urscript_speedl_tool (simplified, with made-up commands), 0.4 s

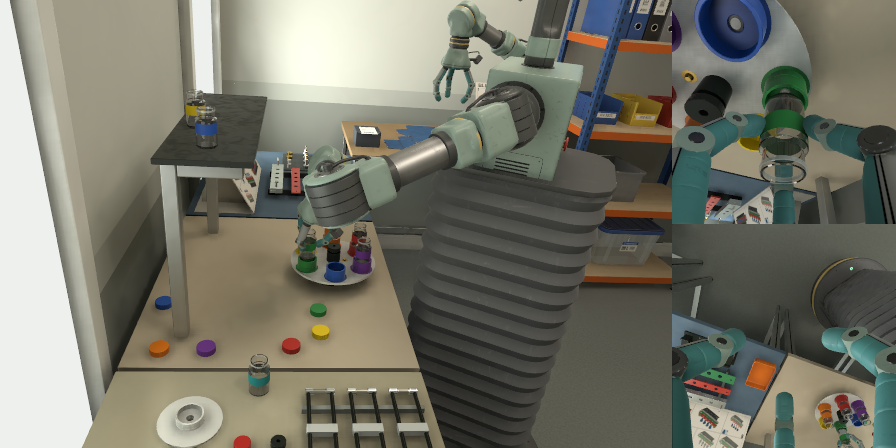R 392 317 1622, 0 100 0, -4 0 -100, 73, tips 0 -44 146, 39 22 146, -38 22 146. L -25 600 1108, -16 95 27, -45 17 -87, 35, tips 0 26 146, 22 -13 146, -21 -12 146. Base. Camera 1539, 3 44 90, 100 -7 0

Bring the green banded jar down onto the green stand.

right: speedl(in_tool([0.000, 0.000, 0.000, 0.00, 0.00, 0.00]), a=5)
right: rq_move(124)
right: set_thumb([0.000, 0.000, 0.000])
right: set_index([0.000, 0.000, 0.000])
right: set_middle([0.000, 0.000, 0.000])
left: speedl(in_tool([0.008, 0.005, 0.028, -0.01, 0.01, 0.00]), a=5)
left: rq_move(219)
left: set_thumb([0.000, 0.000, 0.000])
left: set_index([0.000, 0.000, 0.000])
left: set_middle([0.000, 0.000, 0.000])
set_base([0.000, 0.000, 0.000])
